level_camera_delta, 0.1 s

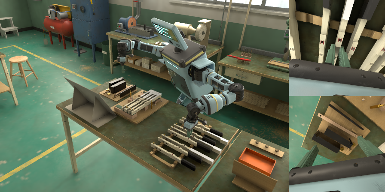R -180 809 1863, 0 100 0, 10 0 -99, 110. L 319 993 1187, 0 100 0, -64 0 -77, 12. Base. Camera 1032, 1 50 86, 100 -1 0

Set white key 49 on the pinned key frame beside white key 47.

R500500500500500500500 L495472504500499500488
